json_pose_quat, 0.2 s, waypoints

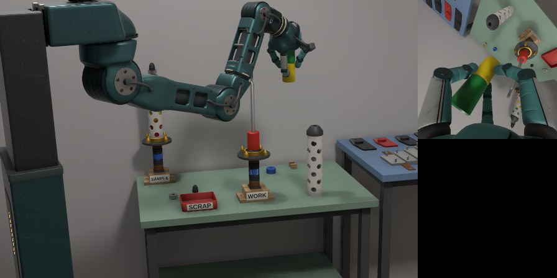R 672 249 424, 35 45 -82, -94 21 -28, 37, tips 0 -29 152, 19 11 150, -25 14 152. Base. Camera -251 -1392 721, 36 90 -26, 92 -38 -4
{"arm": {"position": [0.672, 0.249, 0.424], "rotation": [0.293, -0.627, 0.719, 0.061], "gripper": 0.037, "thumb": [0.000, -0.029, 0.152], "index": [0.019, 0.011, 0.150], "middle": [-0.025, 0.014, 0.152]}, "base": [0.000, 0.000, 0.000]}

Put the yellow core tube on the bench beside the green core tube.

{"arm": {"position": [0.683, 0.241, 0.372], "rotation": [0.298, -0.630, 0.715, 0.060], "gripper": 0.022, "thumb": [0.000, -0.024, 0.151], "middle": [-0.018, 0.011, 0.150]}}
